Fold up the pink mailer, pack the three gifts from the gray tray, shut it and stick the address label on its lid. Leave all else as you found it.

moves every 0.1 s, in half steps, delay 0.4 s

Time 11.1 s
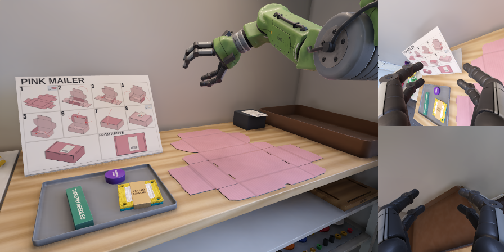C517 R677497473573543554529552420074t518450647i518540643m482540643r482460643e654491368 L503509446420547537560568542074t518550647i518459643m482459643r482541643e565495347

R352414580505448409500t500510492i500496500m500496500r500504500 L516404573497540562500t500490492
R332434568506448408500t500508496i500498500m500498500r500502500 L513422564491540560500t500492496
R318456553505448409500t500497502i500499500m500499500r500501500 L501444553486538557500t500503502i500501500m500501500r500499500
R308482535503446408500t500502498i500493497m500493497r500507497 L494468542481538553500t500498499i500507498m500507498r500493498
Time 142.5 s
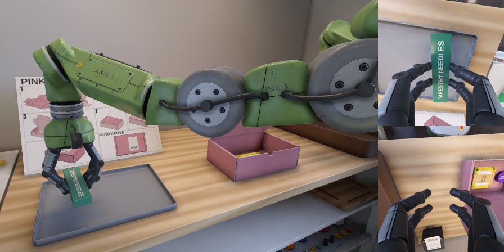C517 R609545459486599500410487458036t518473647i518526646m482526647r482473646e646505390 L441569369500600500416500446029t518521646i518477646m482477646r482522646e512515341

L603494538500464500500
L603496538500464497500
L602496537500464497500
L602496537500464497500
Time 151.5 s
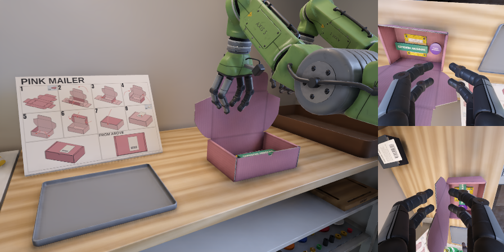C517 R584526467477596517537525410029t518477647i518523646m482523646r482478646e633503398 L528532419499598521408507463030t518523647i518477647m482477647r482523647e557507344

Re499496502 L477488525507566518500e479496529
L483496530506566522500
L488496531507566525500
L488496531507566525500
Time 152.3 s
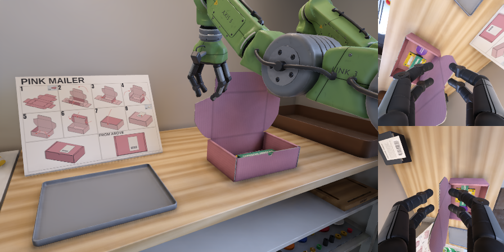C517 R584526468477596518537526411029t518477647i518523646m482523646r482478646e633504398 L515526429503596527422486561030t518523647i518477647m482477647r482523647e547503353

L499498504
L504498498502502501500
L502498497
hold
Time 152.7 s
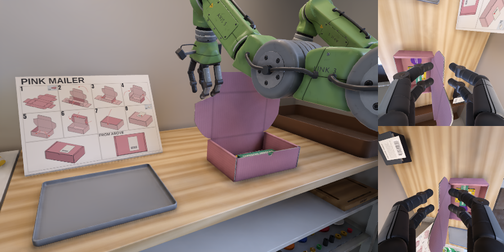C517 R584526468477596518537526411029t518477647i518523646m482523646r482478646e633504398 L512526434502596529454475585030t518523647i518477647m482477647r482523647e545504357

R501502498t500502500i500498500m500498500r500501500 L501502498t500498500i500502500m500502500r500498500
R496516502503500500500t500503499i500496499m500496499r500504499 L503516502t500496499i500506499m500506499r500494499
R494530505t500501500i500499500m500498500r500501500 L502528507t500498500i500502500m500502500r500498500
R494536505t500502499i500497499m500497499r500503499 L503534510502500501500
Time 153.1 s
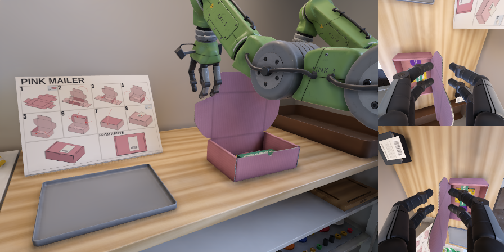C517 R584526467477596518537526411029t518477647i518523646m482523646r482478646e633504398 L512526435501596530456474586030t518523647i518477647m482477647r482523647e544505358

R494536505502498501500t500499501i500500501m500501501r500499501 L503536510t500501500
R492536504 L502536507i500499500m500499500
R492532504t500501501i500499501m500499501r500501501 L502532507t500497500i500503500m500503500r500497500
R496518502t500506500i500495500m500495500r500505500 L503520502t500495500i500505500m500505500r500495500
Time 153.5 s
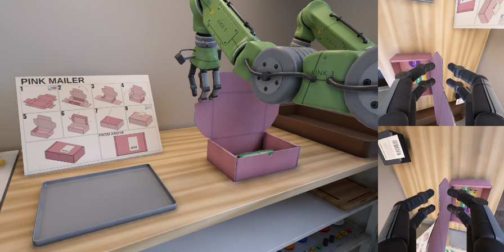C517 R583530468477595519537526411025t518479646i518521646m482520646r482480646e632506398 L512530436501596529456474586024t518520647i518480646m482480646r482520646e545507358

R500504497500504500500 L504504498500494500500t500495500m500505500r500495500
R503498490492526497500t500506500i500495500m500494500r500505500 L506498492494472495500t500495500i500505500m500505500r500495500
R505498484485548497500t500506500i500495500m500495500r500505500 L511498485489452492500t500495500i500505500m500505500r500495500
R503496482482558497500t500506500i500495500m500495500r500505500 L513498485485444489500t500495500i500505500m500505500r500495500
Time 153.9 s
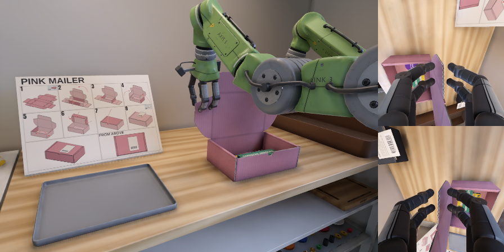C517 R581538470477595519538527411024t518480647i518520647m482520647r482480647e632510398 L513538438501595530456474586022t518519647i518481647m482481647r482519647e545511358

R503498480481560499500t500506500i500495500m500495500r500505500 L515496486485440487500t500495500i500505500m500505500r500495500
R498498479481558499500t500501500i500495500m500499500r500505500e487478508 L515496489488440486500t500500499i500505500m500500499r500495500
R495498479482558501500t500500499i500495500r500505500e489490509 L517498490489440485500t500500499i500505500m500500499r500495500e503478510
R494498481482560504500i500495500r500505500 L519498491490440483500i500505500r500495500
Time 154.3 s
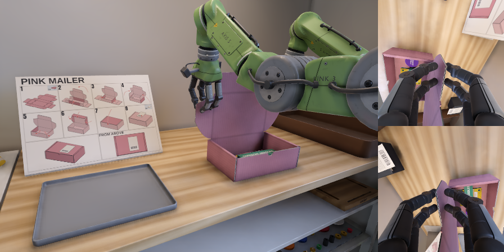C517 R581538468483597517515520403010t518488647i518514647m482514647r482486647e631509397 L514538436498597524435480574010t518513647i518487647m482487647r482513647e547510358

R494498481482560507500t500507497i500498499m500495498r500502499 L522498494493442482500t500493498i500503498m500507498r500497498
R491498481483560510500t500512496i500495497m500490496r500506497 L524498495496442482500t500488496i500507496m500512496r500493496
R489498482483560510500t500514495i500492495m500487495r500508495 L522498497499440482500t500488496i500507496m500513496r500493496
R487498483486560512500t500511496 L521498498499440482500m500510496
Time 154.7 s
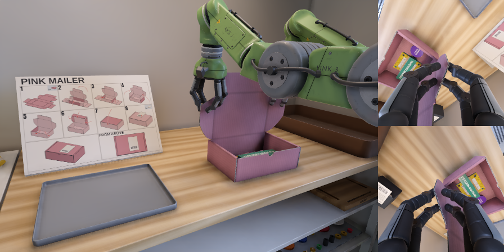C517 R581538463489599509466504406006t518485648i518507647m482515648r482493647e629503398 L517538434501599514406496533008t518517648i518493647m482485647r482507647e548503360

R486498485488560513500t500508497 L520498500501440481500r500493496
R488498486488560516500m500493497r500508497 L520498503504440481500m500507497
R484498488491560519500i500492496e512500484 L521498505507440483500t500493497e500502493
R483498490494560518500r500508497 L522498507509440484500i500506497r500493497e507518483
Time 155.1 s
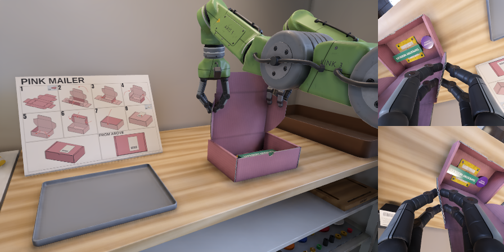C517 R578538460484599503428491431000t518490647i518505645m482510646r482495645e629500397 L522538433508599514401509489000t519512647i518497645m482490646r482505645e549500358

R481498489496558519500 L521498508512440484500e511522478
R480500490497558518500 L520500510512442487500t500494498m500504499e514522478
R479498495499554514500t500505498i500493497m500497499r500507497 L517498510513448489500t500496499i500506497m500502499r500493497e517518480
R490498497501524508500t501501500i500497499m500499500r500503499 L511500505506478495500t500499500i500503499m500500499r500497499
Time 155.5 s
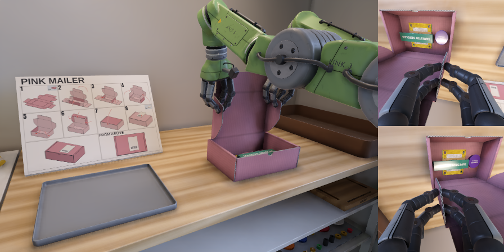C517 R575538458476597505409479465000t518490647i518505645m482509646r482493646e632500394 L525538435512597521415521452000t519511646i518496645m482492646r482507645e550500355

R500498497499490502500t501499500i500500499m500501500r500499500 L503500500500510500500t501501500i500501500m500499500r500500499
R508498499499464494500t501498500i500501500m500502500 L496500495494536505500t501502500i500499500m500498500r500501500
R513496502501452488500t500498500i500501500m500503500r500499500 L491496491491548509500t500502500i500499500m500497500r500501500
R518480503502458487500t500498500i500502500m500503500r500499500 L488480489491542509500t500502500i500498500r500501500
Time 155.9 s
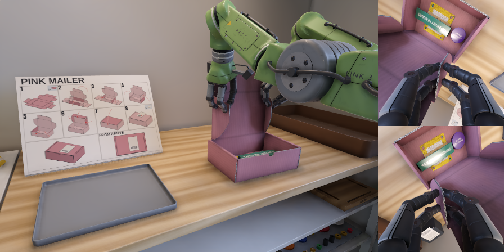C517 R572538457469594514405469503000t518490647i518507646m482508646r482492646e634504389 L528538437509594533442532425000t518511646i518495645m482492646r482508646e553504350

R519462501503466490500t500498500i500503500r500498500 L488462486494532508500
R521454498503470492500t500499499r500499499 L487452483497530508500
R521456498502476494500t500499499i500502500r500499500 L492452484497530508500t500501499i500498500m500498500r500502500
R518468506496486499500t500494499i500509501m500507500r500492500 L507456488503540517500t500508499i500488500m500491500r500509500
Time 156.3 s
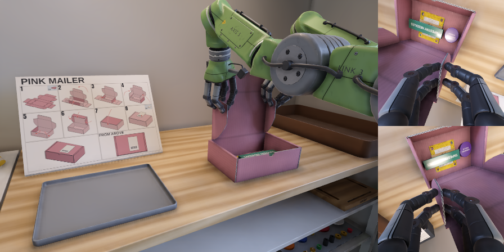C517 R574537458473596506406475476005t518487647i518508646m482511646r482490647e633500393 L526537435513596524422525443005t519515647i518493646m482490646r482511646e551500353

R517484515490498507500t500489500i500514501m500513500r500486500 L521458491511550525500t500508500i500486500m500489500r500511500
R519492519487504511500t500485500i500519500m500518500r500482500 L530458492515556531500i500488501m500491501
R520490517487504511500t500484500i500520500m500519500r500481500 L532458494515556531500m500495501r500505501
R520490517487504511500t500483500i500520500m500519500r500481500 L530458492515556531500
